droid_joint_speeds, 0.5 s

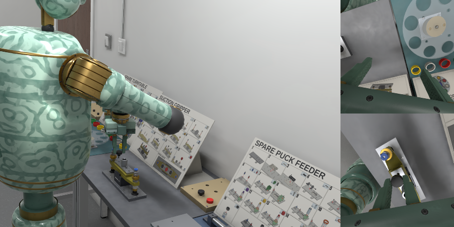R joints 65 12 -89 105 98 -113 -116, 333 12 129, 0 1 -100, 90 -43 0, 23. L joints 96 46 -118 105 105 -76 42, 436 242 147, 0 0 -100, 62 78 0, 100. Torso joints 408. Base. Camera -520 -1181 741, 65 70 -30, 75 -66 7

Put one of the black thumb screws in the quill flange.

[-0.04, 0.01, 0.00, -0.02, -0.05, 0.03, -0.04, 0.88, 0.00, 0.00, 0.00, 0.00, 0.00, 0.00, 0.00, 0.09, 0.000, 0.000, 0.000, 0.000]
